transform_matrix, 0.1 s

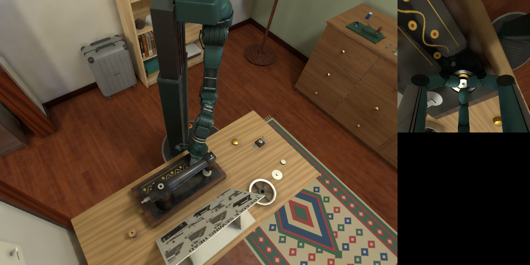R 67 -377 55, 4 -4 -100, 33 94 -3, 15, tips 0 -17 137, 13 8 137, -13 7 137. Base. Camera 126 -900 1113, -6 54 -84, 99 16 3
matrix: -0.945 0.326 0.036 0.067 0.325 0.945 -0.041 -0.377 -0.047 -0.027 -0.999 0.055; gripper: 0.015; thumb: 0.000 -0.017 0.137; index: 0.013 0.008 0.137; middle: -0.013 0.007 0.137
base: 0.000 0.000 0.000

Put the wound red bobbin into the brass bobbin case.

matrix: -0.945 0.326 0.036 0.067 0.325 0.945 -0.041 -0.377 -0.047 -0.027 -0.999 0.056; gripper: 0.018; thumb: 0.000 -0.019 0.137; index: 0.014 0.008 0.136; middle: -0.014 0.008 0.137
